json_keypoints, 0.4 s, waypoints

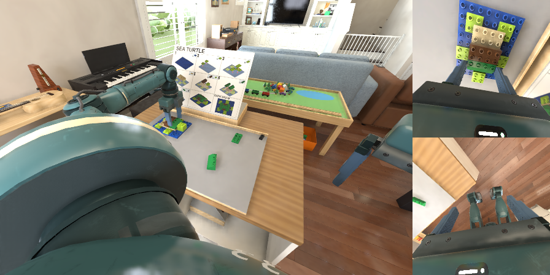R 352 -8 248, 0 0 -100, 0 -100 0, 110. L 340 637 63, 1 -1 -100, 91 42 0, 64. Base. Head 52 40. Camera 81 67 465, 47 60 -64, 79 -61 0
{"right": {"points": [352.3, -8.4, 367.6, 352.5, 56.7, 247.7, 352.4, -73.3, 247.6]}, "left": {"points": [338.5, 638.3, 183.4, 377.5, 654.6, 63.6, 301.8, 619.4, 63.2]}, "base": [0.0, 0.0, 0.000], "head": [0.910, 0.699]}

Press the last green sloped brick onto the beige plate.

{"right": {"points": [352.4, -8.3, 367.3, 352.4, 56.7, 247.3, 352.3, -73.3, 247.2]}, "left": {"points": [338.4, 633.4, 189.4, 376.1, 649.3, 69.7, 303.5, 614.7, 69.2]}, "base": [0.0, -0.1, 0.000]}
